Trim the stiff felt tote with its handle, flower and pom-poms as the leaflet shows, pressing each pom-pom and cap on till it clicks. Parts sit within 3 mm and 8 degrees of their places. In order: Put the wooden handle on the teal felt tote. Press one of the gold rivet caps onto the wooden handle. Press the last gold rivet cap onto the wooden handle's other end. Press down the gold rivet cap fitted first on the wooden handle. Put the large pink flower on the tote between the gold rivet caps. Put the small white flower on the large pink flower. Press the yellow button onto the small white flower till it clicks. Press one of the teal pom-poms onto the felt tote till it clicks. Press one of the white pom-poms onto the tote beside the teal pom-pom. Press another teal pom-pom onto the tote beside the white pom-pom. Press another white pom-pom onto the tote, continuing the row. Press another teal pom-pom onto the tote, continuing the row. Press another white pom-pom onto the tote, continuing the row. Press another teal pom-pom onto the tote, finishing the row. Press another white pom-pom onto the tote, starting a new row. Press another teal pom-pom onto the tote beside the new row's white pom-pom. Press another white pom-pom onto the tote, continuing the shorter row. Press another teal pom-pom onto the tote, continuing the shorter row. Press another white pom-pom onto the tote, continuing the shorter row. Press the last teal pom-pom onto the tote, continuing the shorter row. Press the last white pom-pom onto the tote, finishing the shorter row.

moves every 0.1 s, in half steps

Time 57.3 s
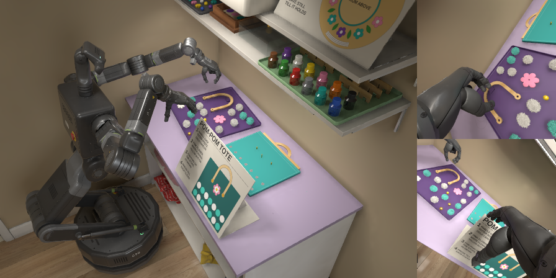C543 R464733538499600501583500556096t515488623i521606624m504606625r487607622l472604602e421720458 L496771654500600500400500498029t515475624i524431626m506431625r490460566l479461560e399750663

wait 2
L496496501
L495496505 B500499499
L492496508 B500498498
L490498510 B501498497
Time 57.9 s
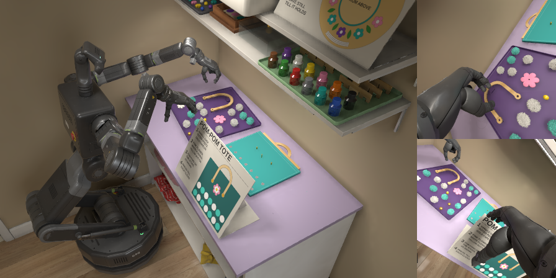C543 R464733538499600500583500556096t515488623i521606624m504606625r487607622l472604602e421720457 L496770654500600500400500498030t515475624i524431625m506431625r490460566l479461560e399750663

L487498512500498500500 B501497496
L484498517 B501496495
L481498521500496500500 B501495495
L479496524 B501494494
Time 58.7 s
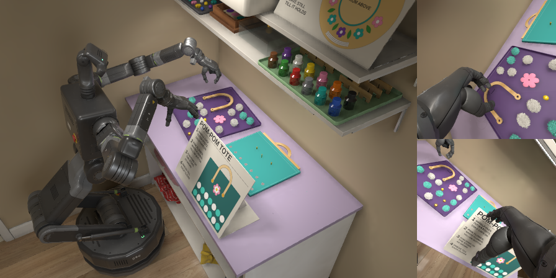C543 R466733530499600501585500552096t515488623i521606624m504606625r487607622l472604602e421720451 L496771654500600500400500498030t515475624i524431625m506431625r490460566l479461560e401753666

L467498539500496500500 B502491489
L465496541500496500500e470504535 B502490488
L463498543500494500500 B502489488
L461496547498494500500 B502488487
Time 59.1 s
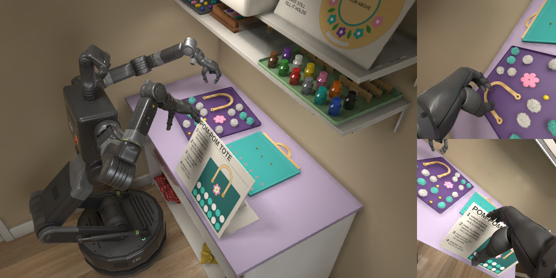C543 R468733523499600501587500549096t515488623i521606624m504606625r487607622l472604602e420720446 L496770654500600501400500498030t515475624i524431625m506431625r490460566l479461560e402754668

L459498549498494500500 B503488487
L459498553500494500500 B503488486
L457498557500494500500 B503487485
L454498557500494500500 B503487484
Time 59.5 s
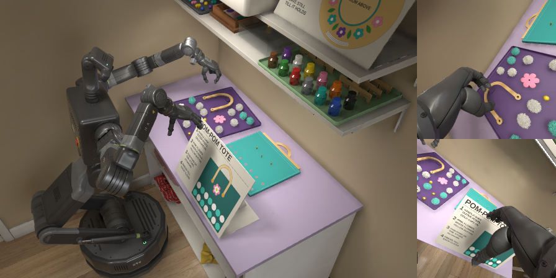C543 R470733515499600501589500546096t515488623i521606624m504606625r487607622l472604602e419720439 L496771654500600500400500498030t515475624i524431625m506431625r490460566l479461560e404757669

L450496557500492500500 B503486484
L451498558500492500500 B503486483
L449498562500492500500 B503485483
L448498563500494500500 B503485482
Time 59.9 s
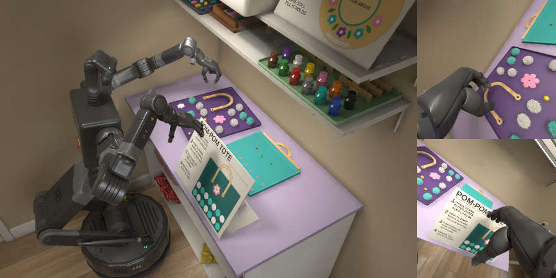C543 R471733504499600501591500541096t515488623i521606624m504606625r487607622l472604602e417720431 L496770654501600500400501498030t515475624i524431625m506431625r490460566l479461560e405759670

L447498566500492500500e450502538 B503484482
L446498566500492502500e447500536 B503484481
L447498567500492502500 B503484481
L446498568500492500500 B504484481
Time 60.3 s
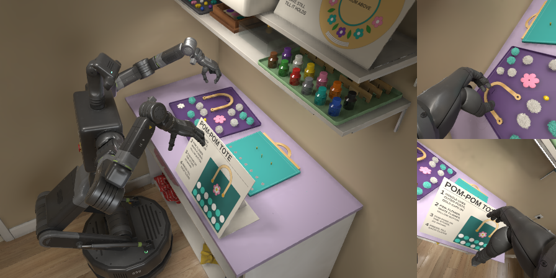C543 R472733492499600501593500536096t515488623i521606624m504606625r487607622l472604602e414720423 L496770653500600500400500498030t515475624i524431625m506431625r490460566l479461560e405760669

L443498573500492500500 B504483481
L444498571500492500500 B504483481
L443498570500492500500 B503482480
L442498571500492500500 B503483480
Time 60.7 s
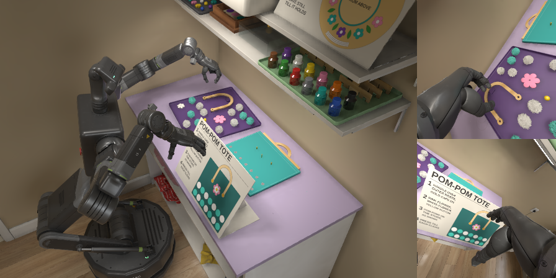C543 R473733480499600501595500530096t515488623i521606624m504606625r487607622l472604602e411720414 L497771654500600500400500499030t515475624i524431625m506431625r490460566l479461560e406761667

L441498572500492500500 B504483480
L442498573500492500500 B504483480
L443498574500490502500 B504482479
L444498571500492502500 B503482480
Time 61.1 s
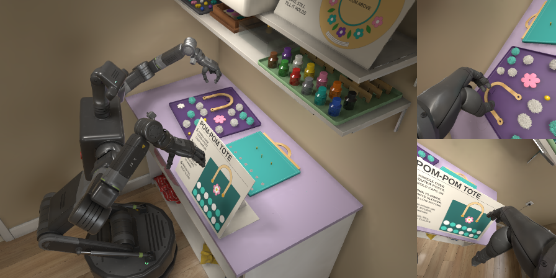C543 R473733467500600501597500524096t515488623i521606624m504606625r487607622l472604602e407720405 L497771654500600500400500499030t515475624i524431625m506431625r490460566l479461560e406762664

L444496568500492500500 B503483480
L444498571500492500500 B504483480
L444498570500492500500e437488522 B504483480
L447500570500492500500 B503483481
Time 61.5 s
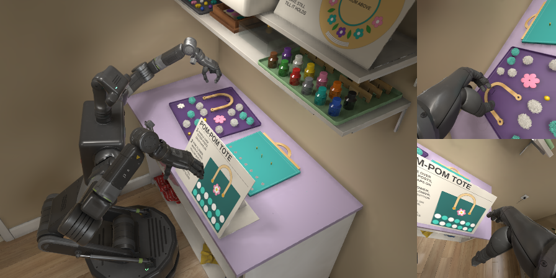C543 R472733454500600501598500519096t515488623i521606624m504606625r487607622l472604602e402720396 L497771654500600500400500499030t515475624i524431625m506431625r490460566l479461560e405760660

L448498567500492500500 B503484481
L446496566500490500500 B504484481
L447498567500492500500 B504484482
L450498565500492500500 B503485482
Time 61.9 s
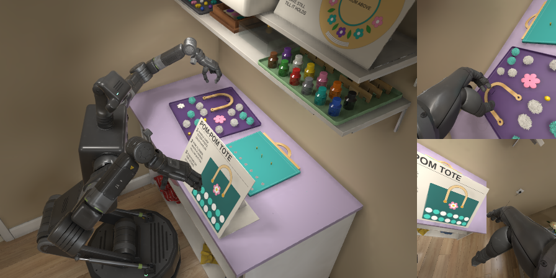C543 R471733443500600501599500513096t515488623i521606624m504606625r487607622l472604602e397720389 L497770654500600500400500499030t515475624i524431625m506431625r490460566l479461560e404758655

L452498562500492500500 B503485482
L452498560500492500500 B503485483
L454498559500494500500 B503486484
L456498557501494502500 B503486484
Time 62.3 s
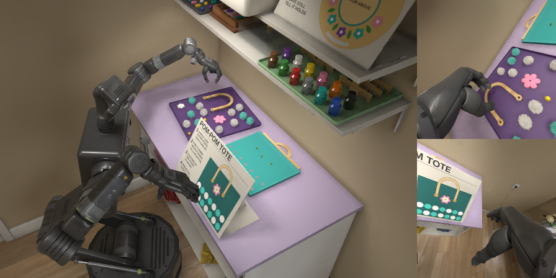C543 R469733432500600501600500508096t515488623i521606624m504606625r487607622l472604602e393720382 L497770654501600500400501499030t515475624i524431625m506431625r490460566l479461560e403755650

L457500557501494502500 B503486484
L460498553500494500500 B503487485
L460498551500492500500 B503488486
L464498548 B502488487
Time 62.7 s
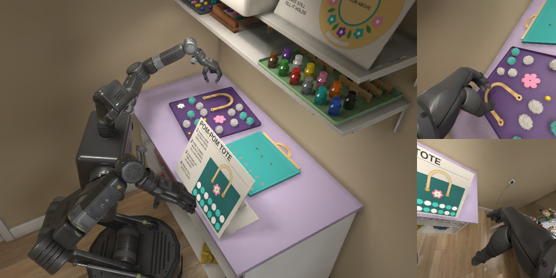C543 R466733423500600501600500503096t515488623i521606624m504606625r487607622l472604602e389720376 L497770654500600500400500500030t515475624i524431625m506431625r490460566l479461560e403752644

L466498546500494500500 B502489487
L467498542500494500500 B502490488
L468498540 B502490488
L471500537500496500500 B502491489
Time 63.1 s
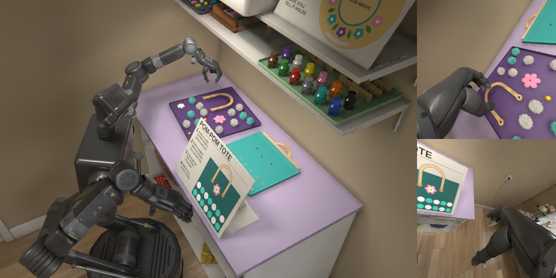C543 R464733415500600501600500500096t515488623i521606624m504606625r487607622l472604602e385720371 L497771655500600500400500500030t515475624i524431625m506431625r490460566l479461560e403748639

L475498534500496500500 B502492490
L477498533500496500500 B502492491
L479498528500496500500 B502493492
L481498526 B501494493
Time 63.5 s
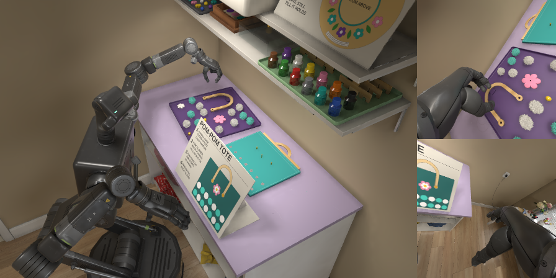C543 R462733409500600501600500497096t515488623i521606624m504606625r487607622l472604602e382720368 L498770655500600500400500500030t515475624i524431625m506431625r490460566l479461560e403745636

L484498522501496502500 B501495494
L487500519 B501495495
L489498514500498500500 B501496496
L492498510 B501497496
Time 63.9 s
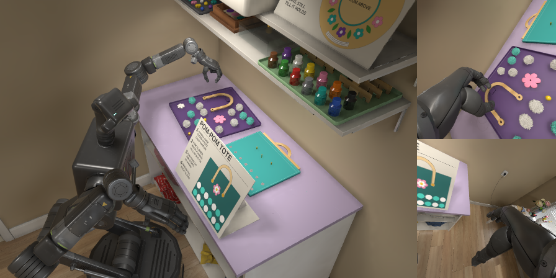C543 R461733406500600501600500495096t515488623i521606624m504606625r487607622l472604602e380720366 L497770655500600500400500500030t515475624i524431625m506431625r490460566l479461560e404744633

L493498510
L496500506 B500498498
hold
hold
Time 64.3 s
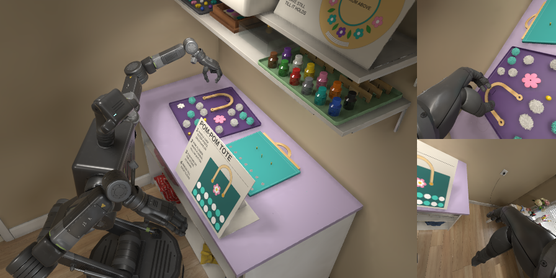C543 R461733405500600501600500495096t515488623i521606624m504606625r487607622l472604602e379720365 L497771655500600500400500500030t515475624i524431625m506431625r490460566l479461560e404744632

hold
hold
hold
R504508498e502508499 L502508499e500504500
R505524497501500502500e508526498 L504524498501500502500e502514499
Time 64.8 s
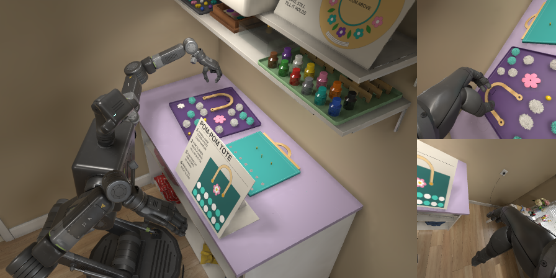C543 R461733405500600501600500495096t515488623i521606624m504606625r487607622l472604602e379720365 L497770655500600500400500500030t515475624i524431625m506431625r490460566l479461560e404744632

R507544497e514548498 L505544497e501524497
R507558497e519566493 L505556497e500530496
R505558498e518570492 L504556498e498530495
R502550499e517564494 L501548497500500500500e498530495
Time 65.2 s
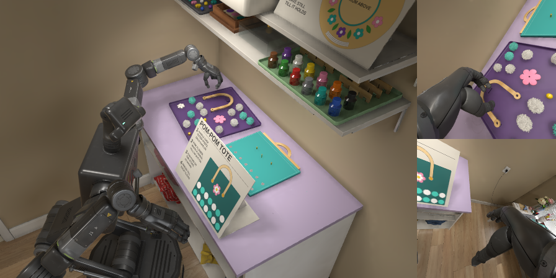C543 R462744405499600501600501495096t515488623i521606624m504606625r487607622l472604602e383732364 L498782655499600500400499500030t515475624i524431625m506431625r490460566l479461560e404749632

R499544498e516558497 L499542498e500532496
R499540498e516556497 L499536498e502534495
R499538498e517556499 L499536498e502534495
R497534499e515554500 L499530498e501536493
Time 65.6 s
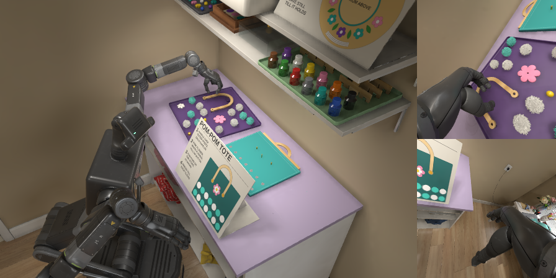C543 R462752405499600501600501495096t515488623i521606624m504606625r487607622l472604602e386744363 L498790655499600500400499500030t515475624i524431625m506431625r490460566l479461560e403755631

R495524498500500500500e511548504 L497522499499500498500e501538493
R493506499499500498500 L496504500e498526495
L496494500e499512498
hold
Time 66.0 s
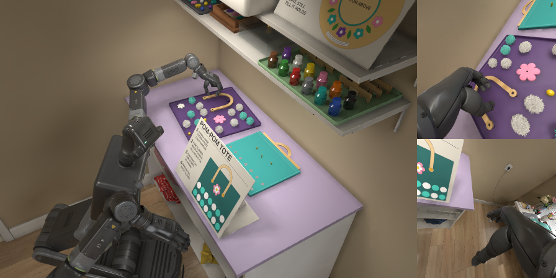C543 R461754405500600500600500495096t515488623i521606624m504606625r487607622l472604602e387750364 L498792655500600500400500500030t515475624i524431625m506431625r490460566l479461560e403760630

hold
hold
hold
L501500497 E508498
